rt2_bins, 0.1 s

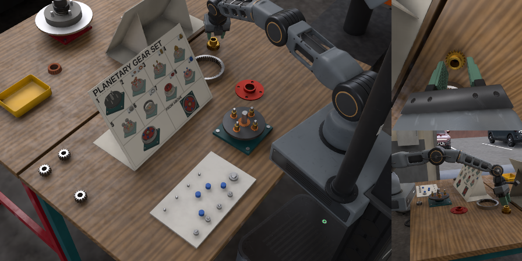R 748 -77 70, 29 -18 -94, -52 -85 1, 42. Base. Camera -344 920 1189, 50 -42 -76, -63 -77 0

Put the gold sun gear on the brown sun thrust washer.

0 128 128 128 128 128 128 142 128 128 128
